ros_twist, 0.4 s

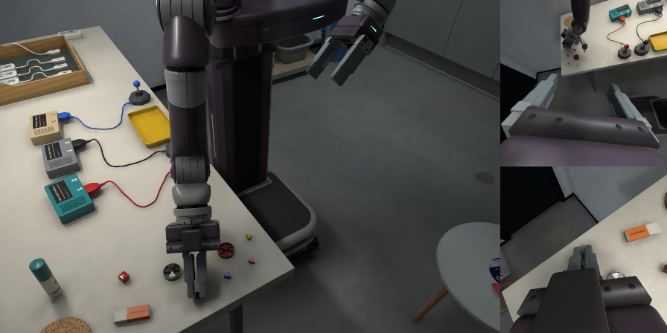R 555 -503 25, 61 -30 -73, -45 -89 -1, 10. L 412 -125 294, 8 -73 -68, -91 22 -34, 94. Camera 910 -610 644, -64 39 -66, 52 85 1

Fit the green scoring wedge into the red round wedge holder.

right_twist: {linear: {x: 0.000, y: 0.000, z: 0.003}, angular: {x: -0.06, y: 0.03, z: 0.00}}
right_gripper: {position: 0.007}
left_twist: {linear: {x: 0.000, y: 0.000, z: 0.000}, angular: {x: 0.00, y: 0.00, z: 0.00}}
left_gripper: {position: 0.094}
